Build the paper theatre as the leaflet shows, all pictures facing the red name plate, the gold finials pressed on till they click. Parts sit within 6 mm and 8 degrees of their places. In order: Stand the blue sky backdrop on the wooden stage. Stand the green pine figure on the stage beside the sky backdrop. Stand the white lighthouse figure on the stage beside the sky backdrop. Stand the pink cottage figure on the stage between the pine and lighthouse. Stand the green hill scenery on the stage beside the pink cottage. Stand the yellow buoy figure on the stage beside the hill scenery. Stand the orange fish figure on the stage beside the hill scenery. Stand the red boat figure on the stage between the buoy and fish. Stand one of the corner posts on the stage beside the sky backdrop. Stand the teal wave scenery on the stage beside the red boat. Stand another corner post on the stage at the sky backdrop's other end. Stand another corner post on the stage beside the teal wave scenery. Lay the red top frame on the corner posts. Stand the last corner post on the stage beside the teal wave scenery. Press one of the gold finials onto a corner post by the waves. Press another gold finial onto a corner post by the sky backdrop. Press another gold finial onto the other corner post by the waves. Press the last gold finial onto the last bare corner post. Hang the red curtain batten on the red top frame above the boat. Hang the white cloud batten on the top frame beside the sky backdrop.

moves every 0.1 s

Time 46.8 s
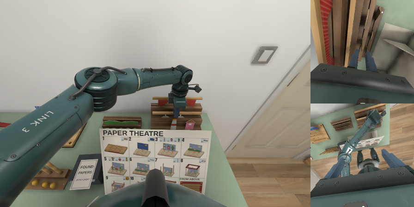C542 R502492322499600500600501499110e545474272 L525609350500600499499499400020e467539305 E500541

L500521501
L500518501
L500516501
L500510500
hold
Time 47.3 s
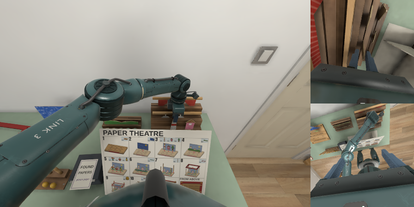C542 R502492322499600500600501499110e545474272 L525618350500600499500499400020e470545304 E500541

hold
hold
L500499500500500500480
hold
L500500500
hold
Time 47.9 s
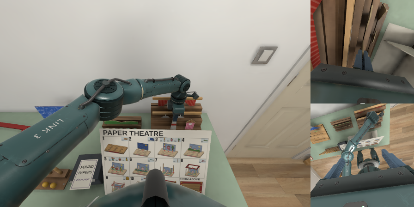C542 R502492322499600500600501499110e545474272 L525618350500600499500499400003e469545304 E500541

hold
hold
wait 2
R504508501500504500460 L500489500
R509518503500509500460 L498478500e494483503
R515528504500514500460 L488471497
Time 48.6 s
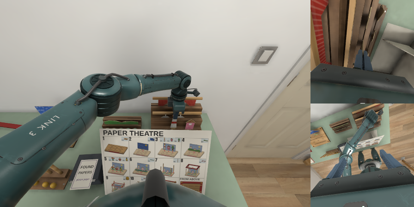C542 R504497323499600500600501490096e549473271 L525612350500600499500499400002e468542305 E500541

R518533505500517500460 L475472493500500500500
R519537506500519500460e532500501 L461479489
R519538506500519500460e533504505 L452488487
R520539506500519500460e531507507 L448494486
R520538506500520500460e529509507 L449495486499499500500
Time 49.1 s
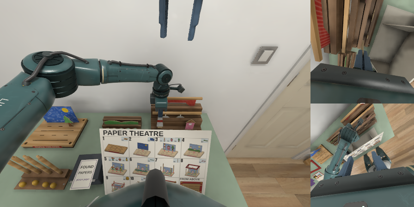C542 R515517326500600500591500458051e565473272 L503604344501600500500500400002e443530309 E500541

R520538506500520500465e527510508 L452495486
R519538506500520500500e526511509 L457496488
R520539506500520500500e525513509 L467497491500500501500
R520539506500520500500e524515509 L476498493
R520539506500519500500e522515508 L488499496
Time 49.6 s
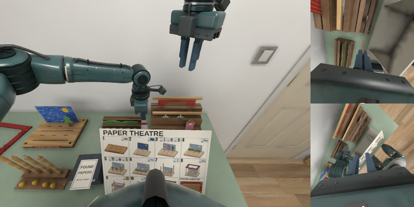C542 R525537329500600500569500428020e578479276 L486602339500600500500500400002e423526306 E500541

R520538506500519500500e519513507
R520538506500520500500e520516508
R520538506500520500500e522521510
R520539506500519500500e521523510
R520538506500519500500e520523509
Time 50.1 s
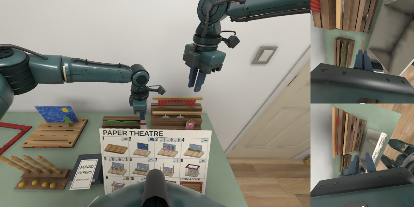C542 R535557332499600500540500408020e589489281 L485602339500600499500499400002e422526306 E500541

R519538506500520500500e518522508
R519539506500520500500e518524508
R519541506500519500500e518527508
R519544506500518500500e518531509
R516549505500516500500e514531509
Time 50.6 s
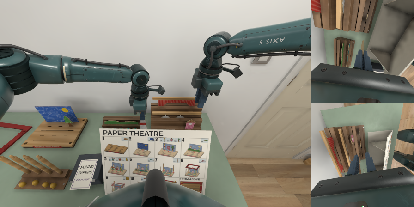C542 R545579335499600500506500400020e598503285 L486602339500600499500499400002e422526306 E500541

R512552504500512500500e511534510
R506552502500507500500e506532511 L499500500
R502548501e500525511
R500538500
R499526500e500515505
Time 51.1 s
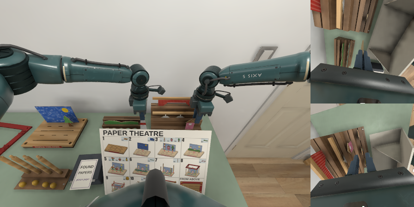C542 R548603336499600500498500400020e600517291 L485602339500600499500499400002e422526306 E500541

R500513500e502510502
hold
hold
hold
R500506509
R501512519
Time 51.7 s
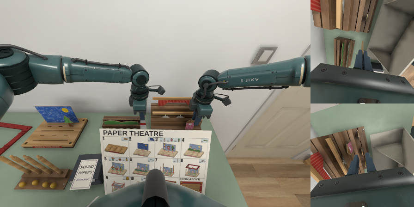C542 R548606338499600500498500400020e600520292 L485602339500600499500499400002e422526306 E500541

R502518527501500499500
R503520530
R502520523
R501519514
R501518506
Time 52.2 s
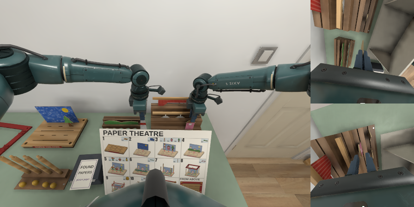C542 R549615349500600500497500400020e593528298 L485602339500600499500499400002e422526306 E500541

R500517502
R500516501
R500515500
R501509500
hold
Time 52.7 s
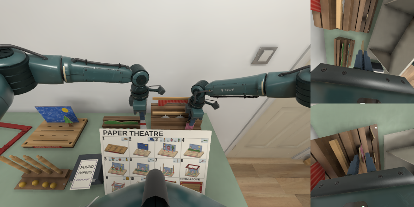C542 R549623350500600501498501400020e592533299 L485602339500600499500499400002e422526306 E500541

hold
R500500500500500500480
hold
hold
hold
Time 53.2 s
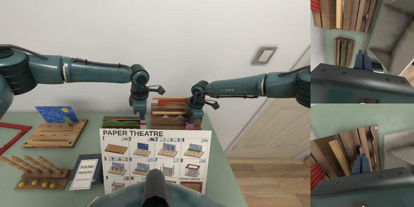C542 R549623350500600501498501400003e592533299 L485602339500600499500499400002e422526306 E500541

hold
hold
R499490500
R499479500
R498467500
R497462500e503478495
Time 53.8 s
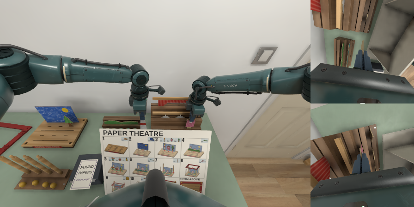C542 R549616350500600501498501400002e593529298 L485602339500600499500499400002e422526306 E500541

R494460501e499479497
R493464501499499500500e497482498
R493472502
R495481502500499500500
R497491501
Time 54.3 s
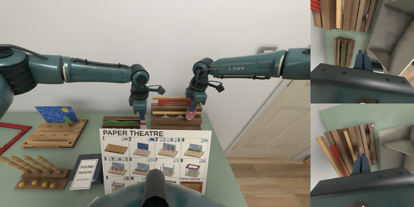C542 R546599351500600500499500400002e593520296 L485602339500600499500499400002e422526306 E500541

hold
R500500500
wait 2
B500501500
B500503500
B500506500
B500509500
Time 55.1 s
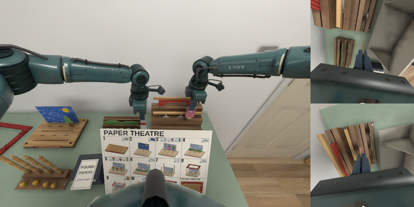C542 R546598351500600501499501400002e592520296 L485602339500600499500499400002e422526306 E500541

B500511500
B500513500
B501515500
B501518500
B501520500
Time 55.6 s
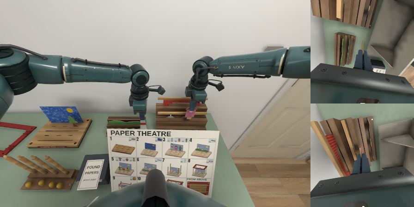C542 R546598351500600501499501400002e592520296 L485602339500600499500499400002e422526306 E500541

B500522499
B500524499
B500526500
B501527500
B501529500
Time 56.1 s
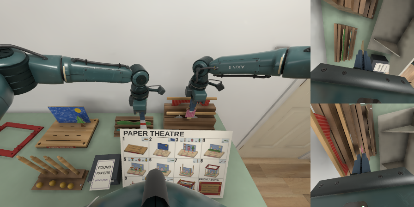C542 R546598351500600501499501400002e593520296 L485602339500600499500499400002e422526306 E500541

B501531500
B501533500
B501535499
B501536499
B500537500
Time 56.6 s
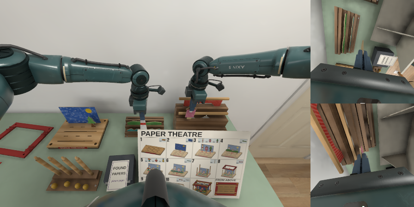C542 R546598351500600501499501400002e593520296 L485602339500600499500499400002e422526306 E500541

B500538500
B501539500
B501540499
B501541500
B501542500
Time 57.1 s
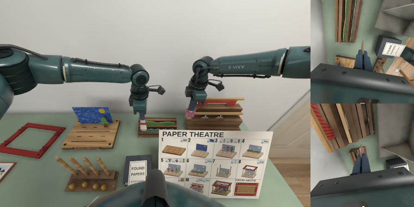C542 R546598351500600501499501400002e592520296 L485602339500600499500499400002e422526306 E500541

B501542500
B501542499
B501542499
B501542500
B501542500
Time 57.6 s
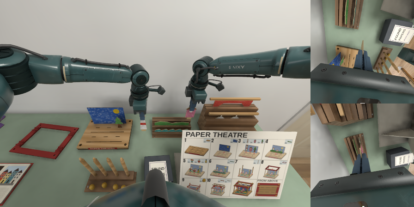C542 R546598351500600501499501400002e592520296 L485602339500600499500499400002e422526306 E500541

B501542500
B501542499
B501541499
B501540500
B501539500
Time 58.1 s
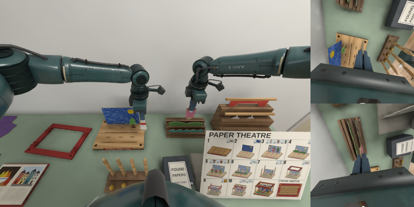C542 R546598351500600501499501400002e593520296 L485602339500600499500499400002e422526306 E500541

B501538500
B500537499
B500537500
B501535500
B501534500
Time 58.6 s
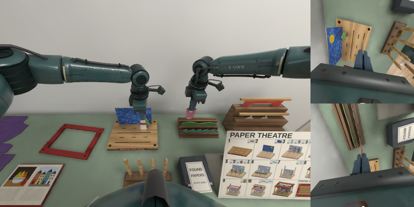C542 R546598351500600501499501400002e593520297 L485602339500600499500499400002e422526306 E500541

B501532499
B501530499
B501528500
B500527500
B500525500
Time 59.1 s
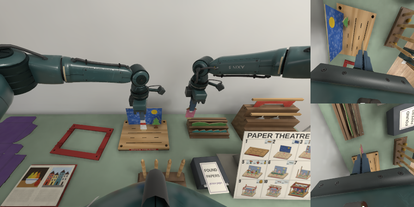C542 R546598351500600501499501400002e593520296 L485602339500600499500499400002e422526306 E500541

B500523500
B501520500
B501518500
B500516500
B500514500
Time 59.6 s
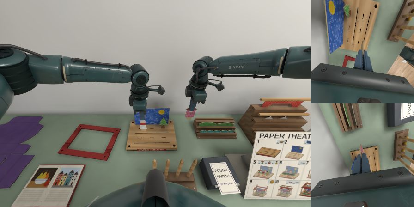C542 R546598351500600501499501400002e593520296 L485602339500600499500499400002e422526306 E500541

B500512499
B500509499
B500507500
B500504501
hold
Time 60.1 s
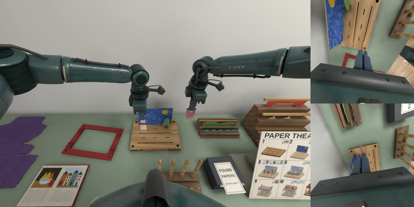C542 R546598351500600501499501400002e593520296 L485602339500600499500499400002e422526306 E500541

hold
hold
L499507509
L497515519
L496524529500499500500
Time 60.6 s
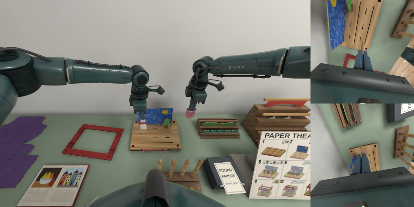C542 R546598351500600501499501400002e593520297 L485605343500600499500499400002e424528307 E500541

L495528535
L495529536
L496528533
L497524523
L498520513500499500500e512513501
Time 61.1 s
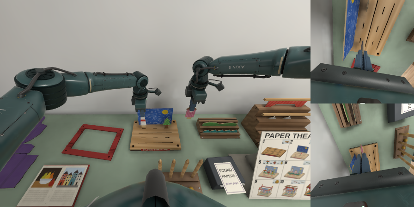C542 R546598351500600501499501400002e593520296 L482619358500600499501499400002e432541309 E500541

L499511505e506504500
hold
L500500500
hold
L500501501
L500505501
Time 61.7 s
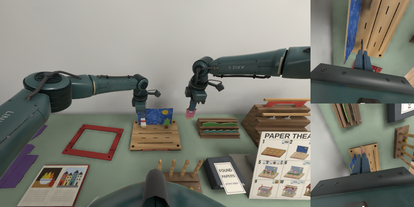C542 R546599351500600501499501400002e593520296 L482623360500600499502499400002e434542309 E500541

L500508502501500500500
L500509502
L500508502
L500506501
L500504500
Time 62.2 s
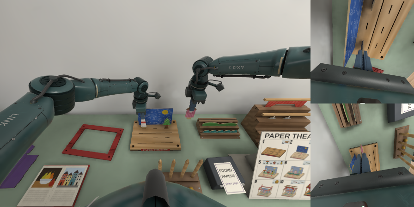C542 R546599351500600501499501400002e593520296 L482626361500600500502500400002e436545309 E500541

hold
L500501500
L500501498
L500501497
L500501496
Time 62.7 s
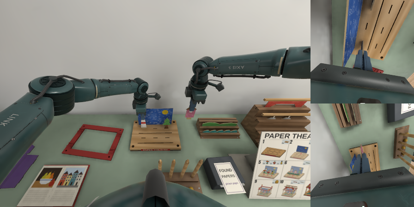C542 R546599351500600501499501400002e593520297 L482627360500600500502500400002e435545309 E500541

L500501498
L500501502
L500501505
hold
hold
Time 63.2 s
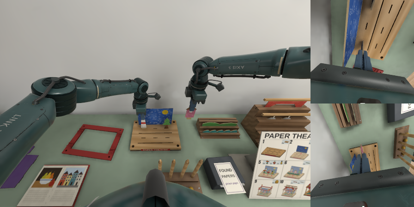C542 R546598351500600501499501400002e593520297 L482627361500600499502499400002e436546309 E500541

L500500499501500500500
L500501496
L501501497
L502501500
L500502501
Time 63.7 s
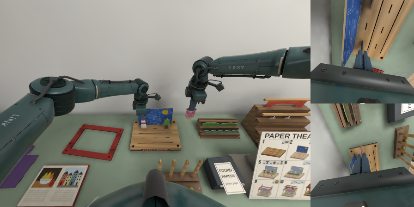C542 R546598351500600501499501400002e593520297 L482628360500600500502500400002e436545309 E500541

L497502501
L498502501
L500502500
hold
hold
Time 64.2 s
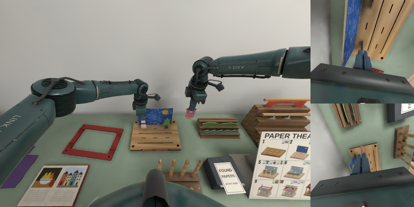C542 R546599351500600501499501400002e593520296 L482629360500600499502499400002e436546309 E500541

hold
L500502500
L500504500
L500505500
L500505501
hold
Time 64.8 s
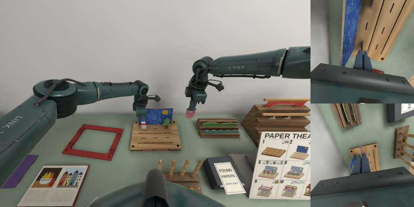C542 R546598351500600501499501400002e593520296 L482630360500600499502499400002e436547309 E500541

L500501500500500500514
hold
hold
hold
L500498500
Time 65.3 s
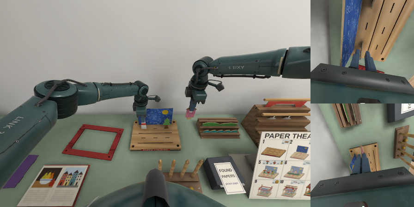C542 R546598351500600501499501400002e593520296 L482631360500600499502499400016e436548309 E500541

L500489500
L500478501
L500465500500500500497e493476501
R498500500 L498458499
R488500502 L488461497
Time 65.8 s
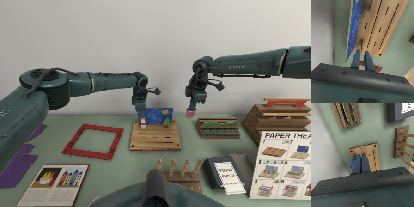C542 R545598351500600500499500400002e592520296 L482617360500600500502500400013e433539309 E500541

R476501505 L476473494500501500500
R462502508 L462489492
R452502511 L454501491e461493489
R446502512 L450508489499501500500
R445503512 L450508489
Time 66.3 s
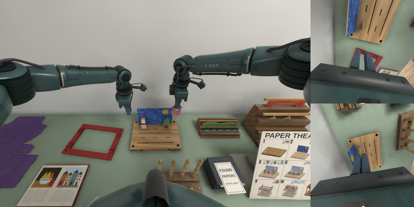C542 R526599355500600500499500400002e576522304 L463611356500600500501500400013e415533304 E500541

R446506511 L453508489
R450511511500499500500 L459507491500501500500
R463527508 L468505493e478499487
R477543505 L478503495e486497491
R489551503 L489501498
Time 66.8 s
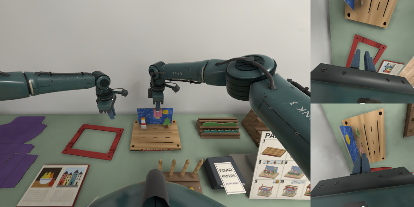C542 R504610360500600499500499400002e553534308 L444615352500600500499500400013e401534297 E500541

R494548503
R496537502
R498526501
R499513500
hold
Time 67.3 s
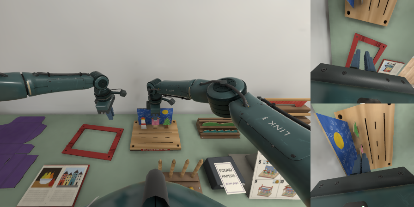C542 R502627361500600500500500400002e547546307 L443615352500600500499500400013e400534297 E500541

hold
hold
R500504500
R500509501
R500510501
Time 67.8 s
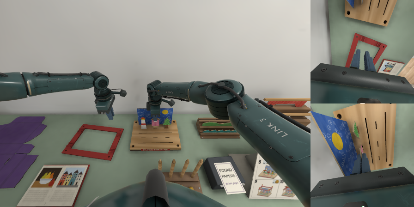C542 R502629361500600500499500400002e546547306 L443615352500600500499500400013e400534297 E500541

R499508500
R500506500
R500504500
hold
R500501500
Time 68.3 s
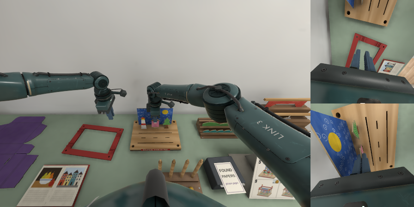C542 R502631361500600500500500400002e545549306 L443615352500600500499500400013e400534297 E500541

R500501498
R500501497
R500501497
hold
R500500501500500500500
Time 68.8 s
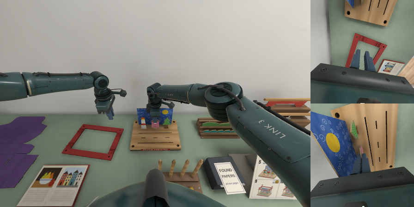C542 R502632360500600500499500400002e546549306 L443615352500600500499500400013e400534297 E500541

R500501503
R500501504
hold
R500500499
R500501496
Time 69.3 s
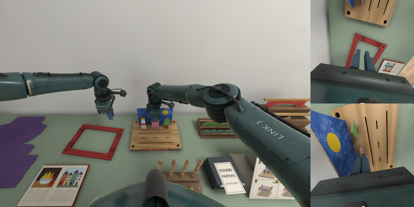C542 R502632360500600500499500400002e545550306 L443615352500600500499500400013e400534297 E500541

R501501497
R502502500
R500502501499500500500
R498502501
R498502501
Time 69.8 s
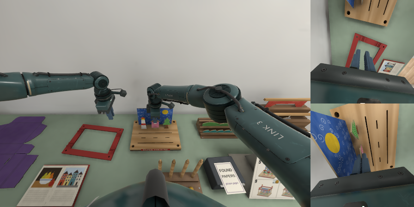C542 R501633360500600500499500400002e545550306 L443615352500600500499500400013e400534297 E500541

R500502500
R501501500
hold
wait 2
R500502500
R500504500
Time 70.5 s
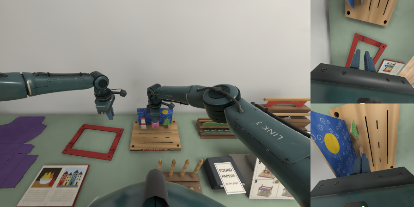C542 R502633361500600500499500400002e545550306 L443615352500600500499500400013e400534297 E500541

R500505500
R500505501
hold
R500501500500500500514
R500501500
